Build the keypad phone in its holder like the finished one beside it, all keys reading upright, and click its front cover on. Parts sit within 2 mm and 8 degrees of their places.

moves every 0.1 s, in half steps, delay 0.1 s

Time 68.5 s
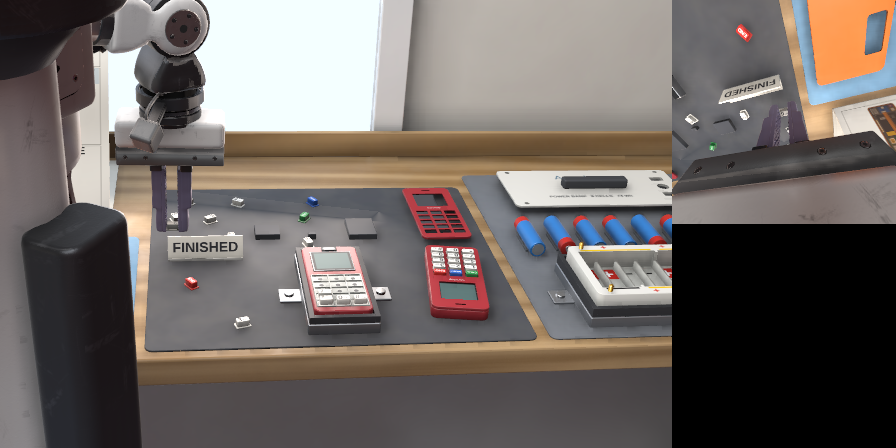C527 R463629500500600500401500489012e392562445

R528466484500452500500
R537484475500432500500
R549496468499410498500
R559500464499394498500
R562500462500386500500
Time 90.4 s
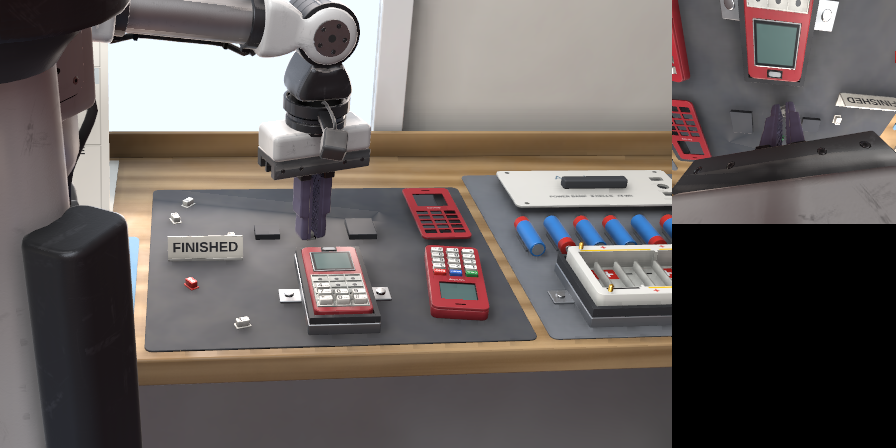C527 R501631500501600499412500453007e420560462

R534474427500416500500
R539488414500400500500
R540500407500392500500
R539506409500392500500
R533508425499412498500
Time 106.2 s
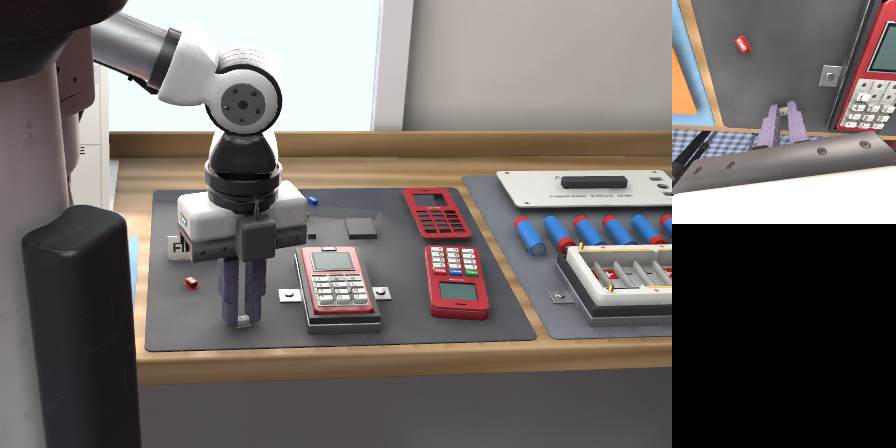C527 R485635461500600500591500542012e401545449

R568448532500520500500
R593476545500528500500
R603500547500530500500
R592514541500528500500
R571518533500522500500
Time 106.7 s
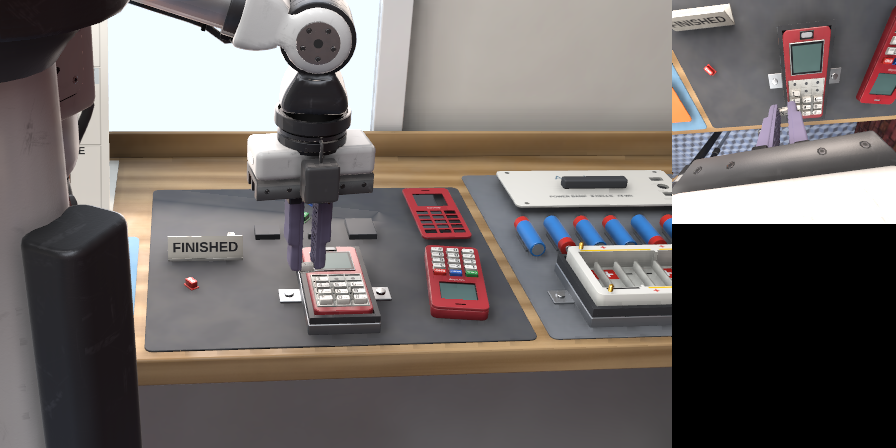C527 R503625470500600499597500525012e416544457

R539524520500512500500
R514528507
R501522502
R500512500502500499500
hold
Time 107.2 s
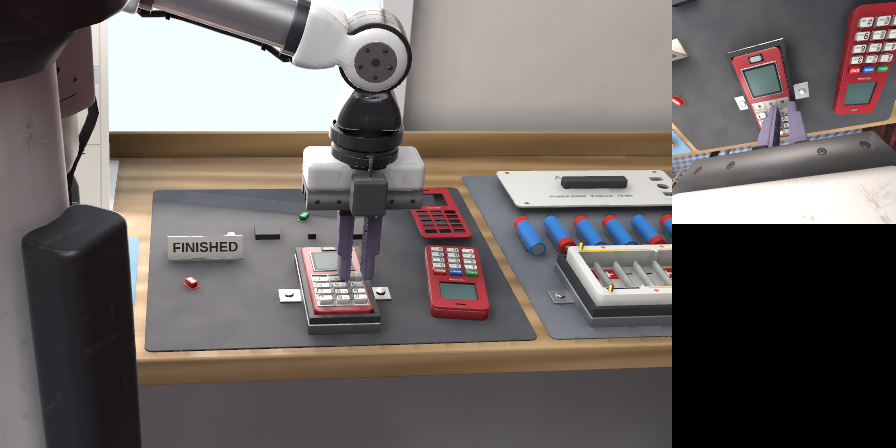C527 R512631474500600499599500514012e426549462

hold
hold
R500500500500500500508
hold
hold
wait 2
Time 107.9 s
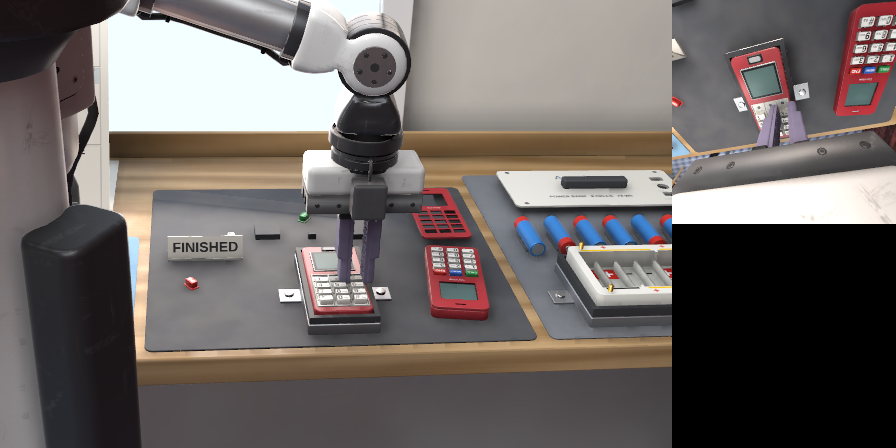C527 R512631474500600500599500514018e426549462

hold
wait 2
R500468500
R500440500
R498444501500502500500
R492472506500508500500
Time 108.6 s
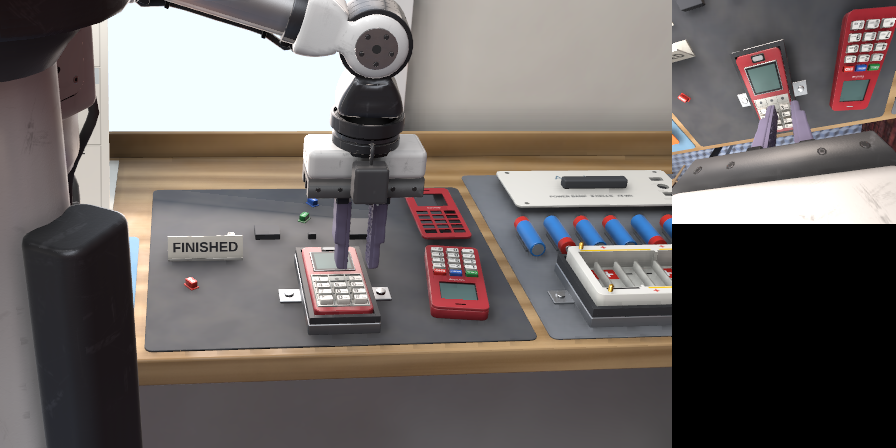C527 R512623474500600500599500514020e425544461

R475490524500532500500
R456496539500558500500
R438498553500582500500
R426500562500596500500e444534485
R421500569500604500500
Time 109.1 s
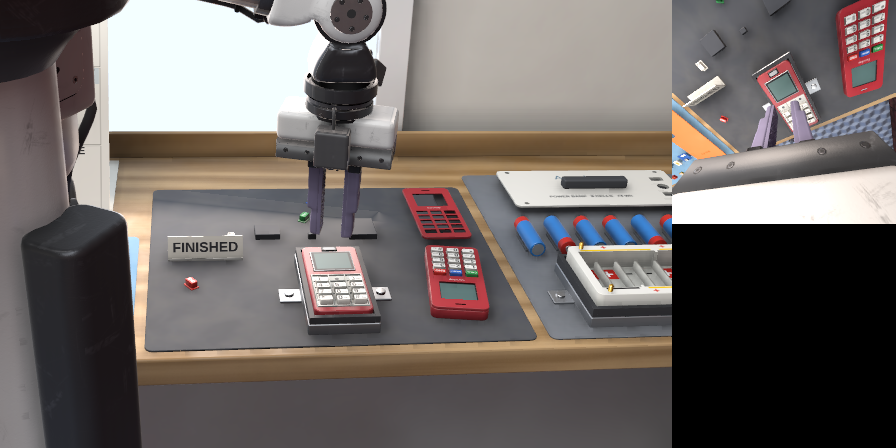C527 R502621483500600500595500468020e415548458

R418502568500606500500
R422510566500604500500
R426518562500598500500
R442516549500578500500
R461514532501552502500
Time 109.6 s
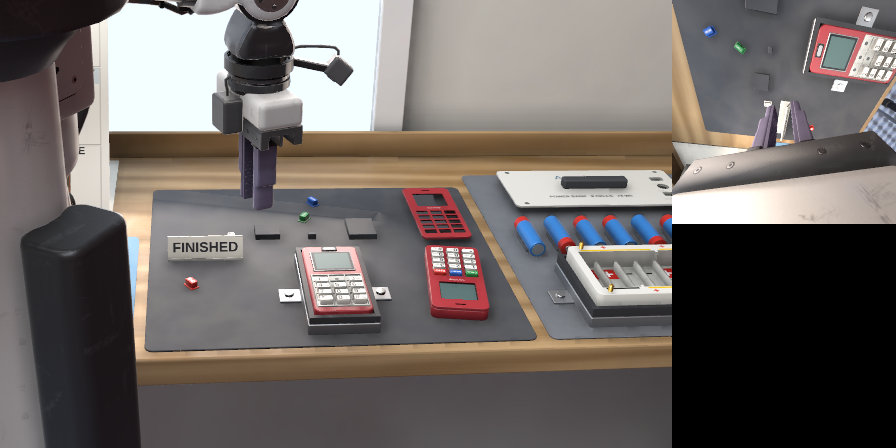C527 R484623498501600500541499409020e405555454

R483542516501526502500
R493574505500510500500
R500568500500502500500
R502538499
R502514499
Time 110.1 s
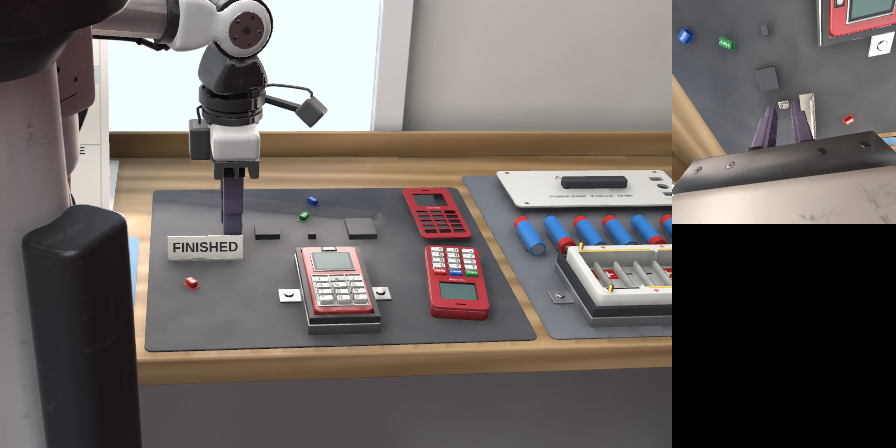C527 R479635503500600499518499402020e404563454

hold
R500500500
hold
hold
hold
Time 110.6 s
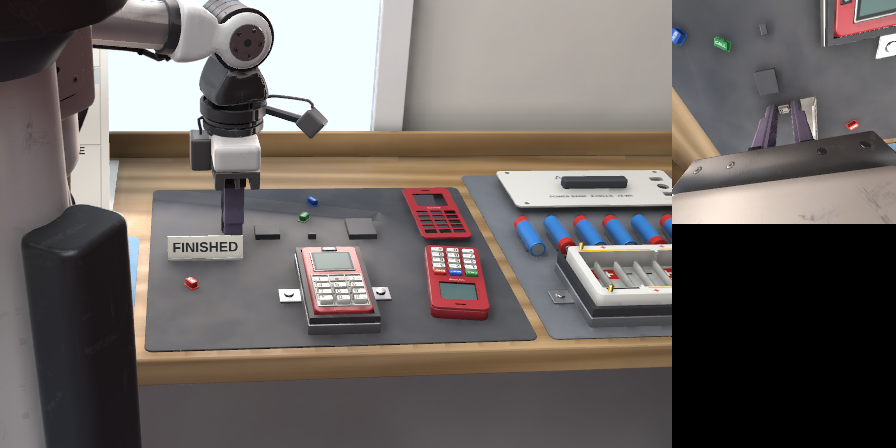C527 R479636503500600500518500402020e404563454

R500500500500500500490
hold
hold
hold
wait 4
R500460500
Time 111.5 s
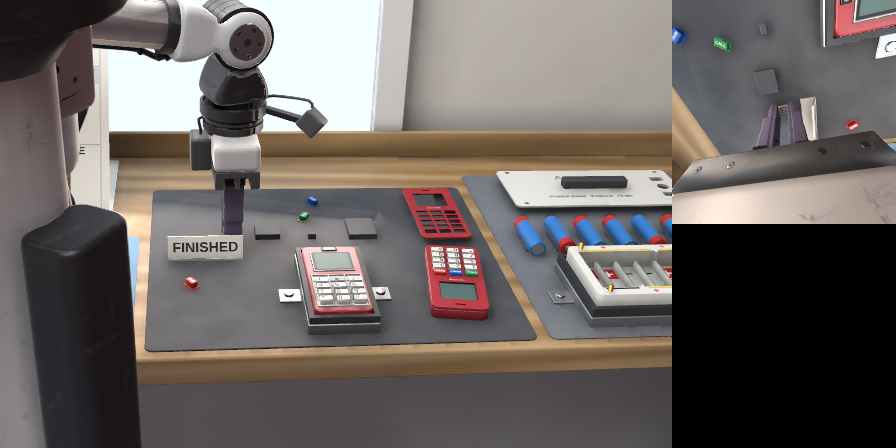C527 R479636503500600500518500402012e404563454

R502426499500498500500
R511430491500484500500
R523462477500466500500
R544484455500434500500
R564492436500406500500
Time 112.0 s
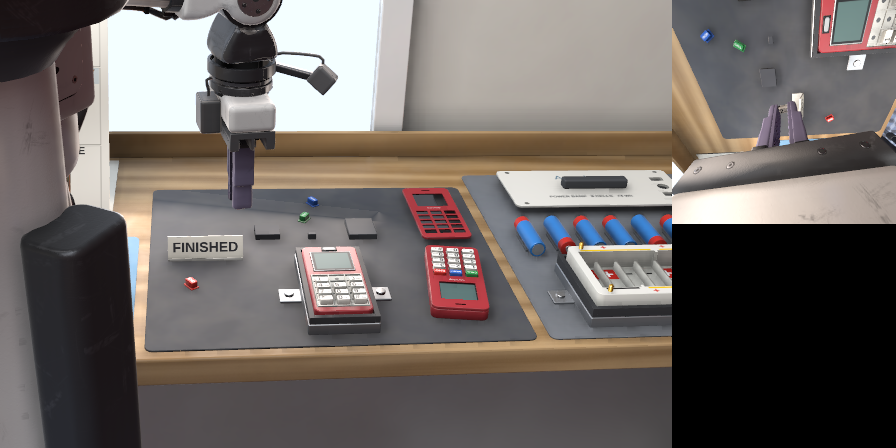C527 R482624500500600500535500406012e404556454

R575496426500392500500
R575500426500390500500
R572506425499388498500e545482518
R572512425499390498500e547488519
R558520438500410500500
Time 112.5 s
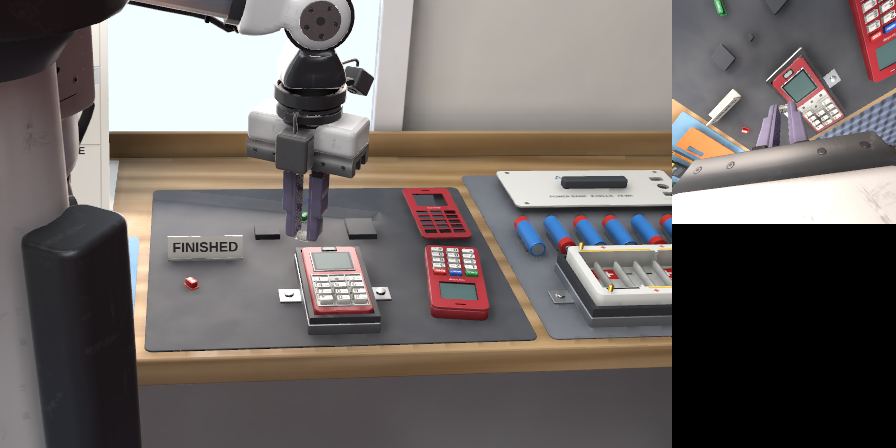C527 R501624481500600500597500474012e413550457

R542524456500436500500
R521522478500464500500
R508516492
R500512500
R499508503
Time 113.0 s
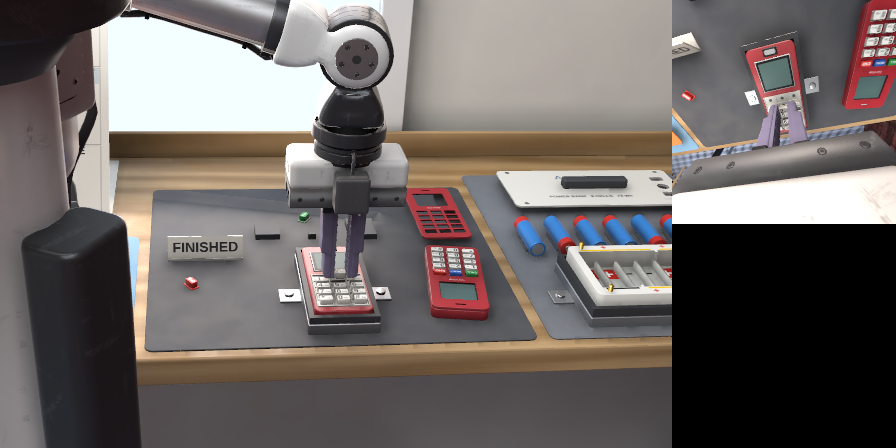C527 R508630473500600500599500514012e421549461

R501504502
R500502500
hold
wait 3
R499500498
hold
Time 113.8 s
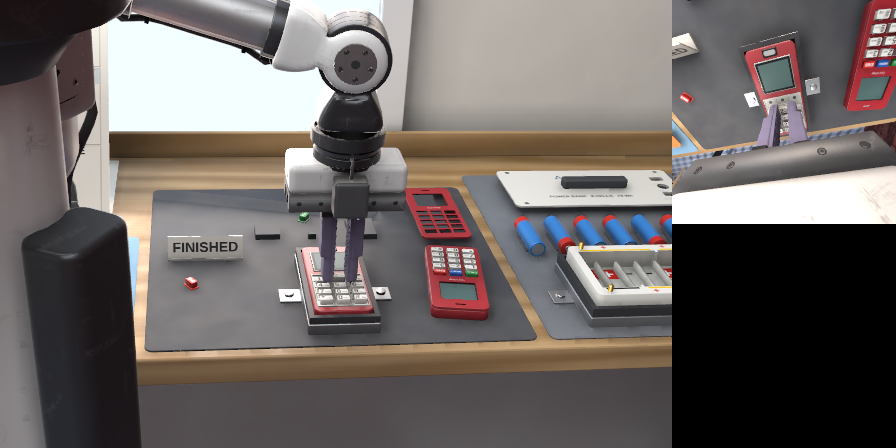C527 R508630473500600500599500514012e421550461

hold
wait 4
R503500501
hold
hold
hold
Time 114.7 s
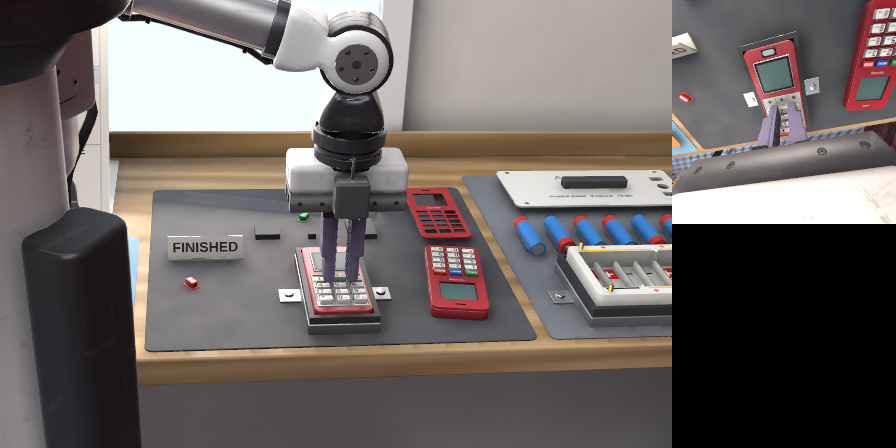C527 R508630473500600500599500514012e421550461

hold
hold
R500500500500500500508
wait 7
R500492500
R499484503500504500500
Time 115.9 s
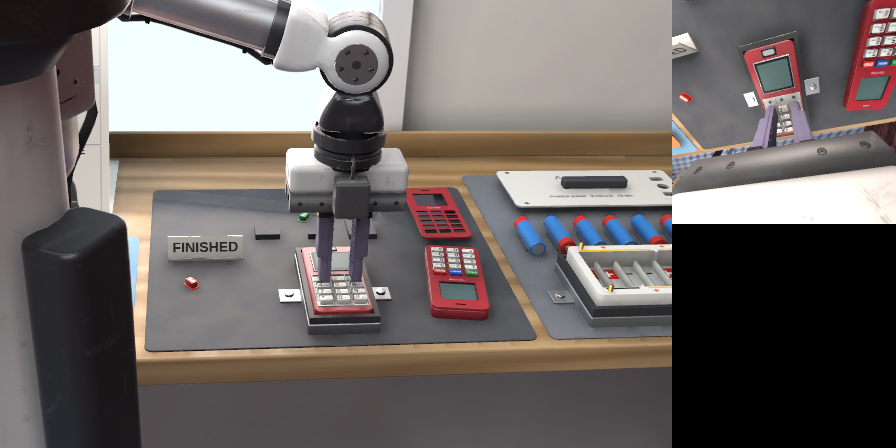C527 R508630473500600500599500514020e421550461

R497482514500518500500
R494486527500536500500
R491492545498564501500
R487496562499586498500
R486500574499602498500
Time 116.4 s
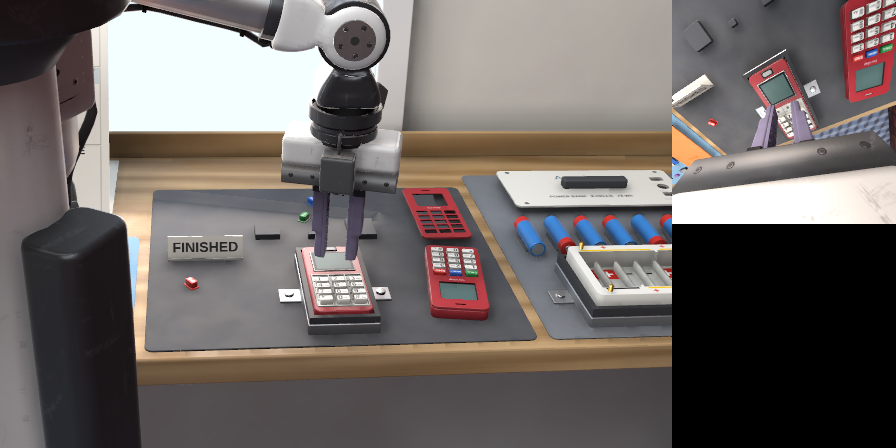C527 R507627482501600499596499472020e420551461

R484500579500608500500
R484500579501610502500
R484500579502610499500
R484500579502612499500
R484502579500610500500
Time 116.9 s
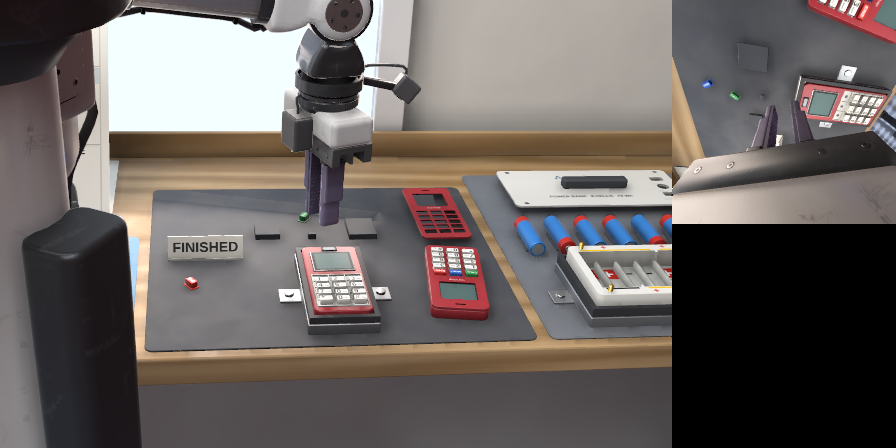C527 R503626500501600499540499408020e421556462

R486510574500604500500
R489522566502592499500
R490536548502568499500
R493544529502544499500
R497538514500522500500
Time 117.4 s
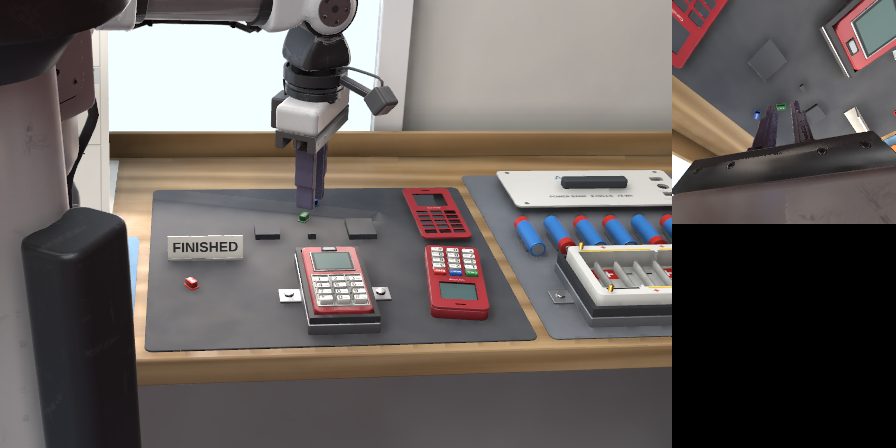C527 R500632516501600499464500407020e426563464

R500526504
R500512500
hold
hold
R500500500
R500500500500500500490
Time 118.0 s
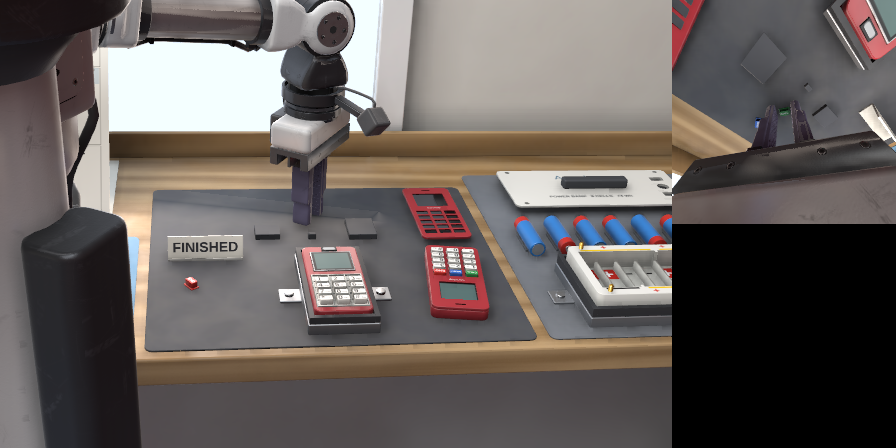C527 R500637517501600499459500409020e427567465

hold
hold
hold
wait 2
R500478500
R501458497500496500500
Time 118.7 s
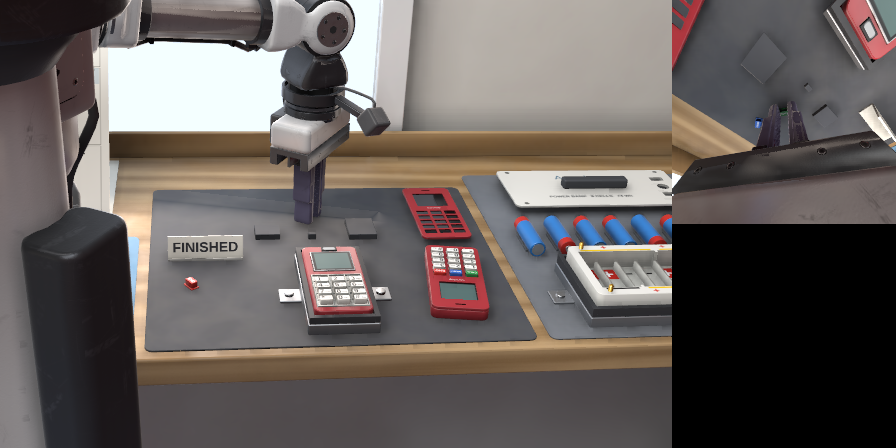C527 R500636517501600499458500409012e427566465

R502450488502482499500
R502460475500464500500
R503476457500438500500
R506488443500414500500
R507496434500400500500
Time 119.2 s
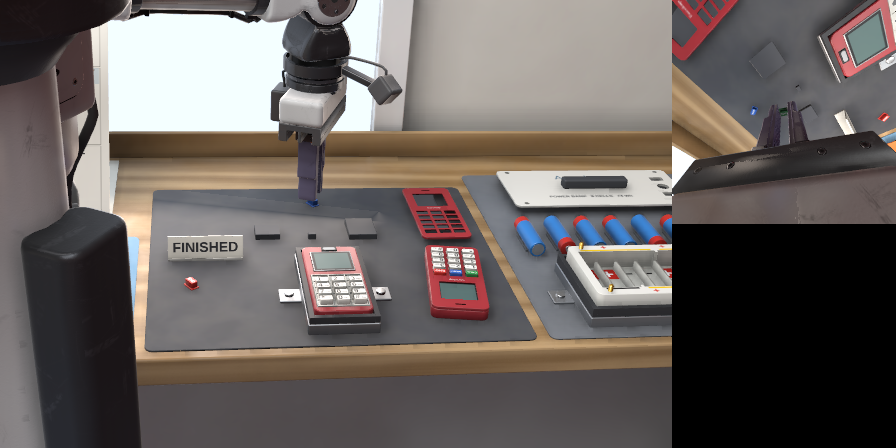C527 R500627511501600500490500400012e423559463

R507498430500394500500e476484489
R508500427499390498500
R508500427499390498500
R508500427499390498500
R508500427498390501500
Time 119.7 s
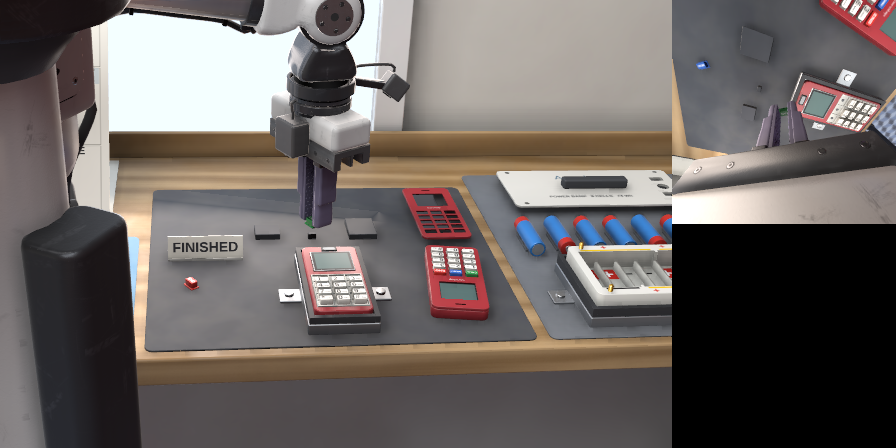C527 R502626492501600501576500435012e417554460

R508504431498398501500
R504508439500410500500
R503512455499432498500
R502510473499456498500
R502512488498478501500
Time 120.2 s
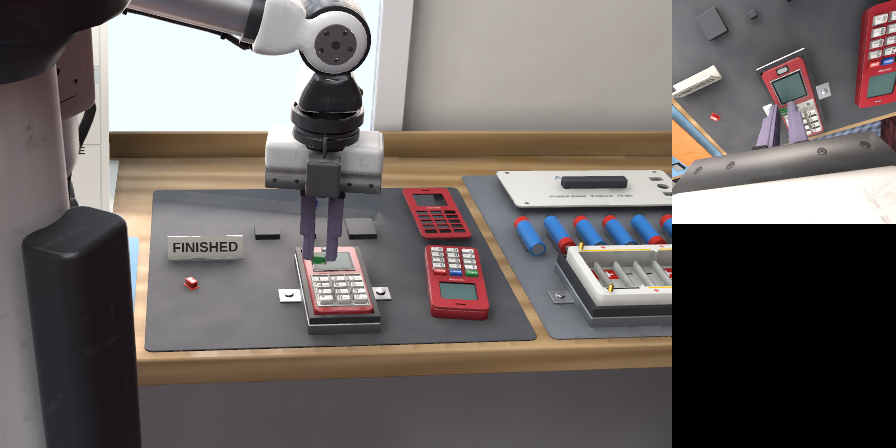C527 R503628477501600501600499506012e417549459

R500514496
R502512499
R500508500
R500504500
hold
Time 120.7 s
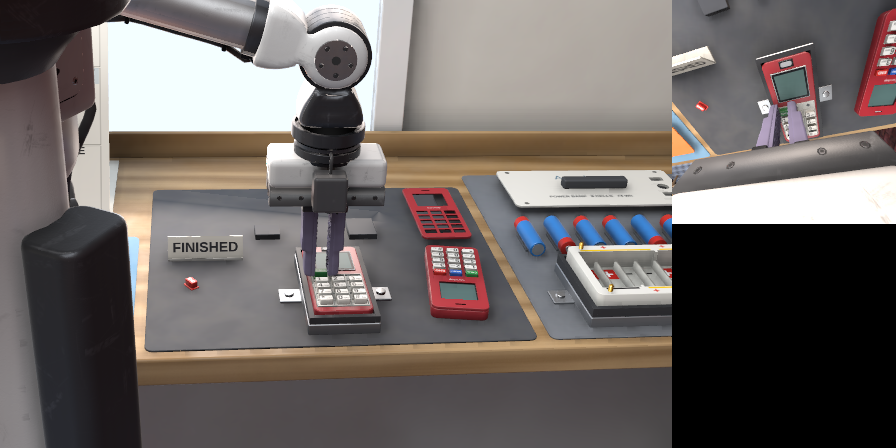C527 R503631476500600500599500512012e417550459

hold
R500500500500500500508
hold
hold
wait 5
R500490500500502500500
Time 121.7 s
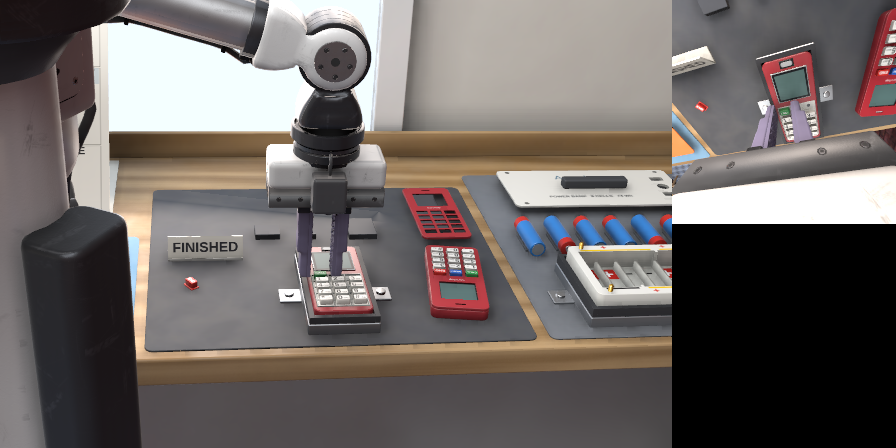C527 R503631476500600500599500512020e417550459

R492482501500508500500
R458478503500536500500
R420484506500568500500
R390498508500594500500
R381516507500604500500e400528440
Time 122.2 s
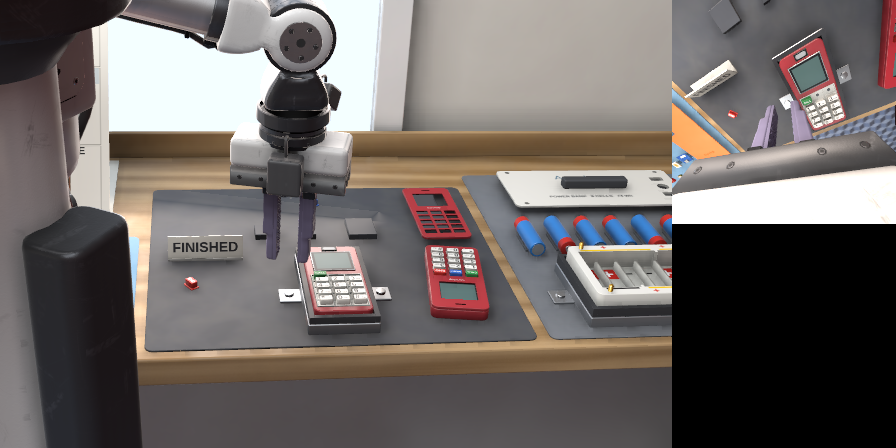C527 R489627477501600501595500469020e404550452

R393536504498594501500
R417544505498574501500
R453538503498544501500
R483526501
R498514501
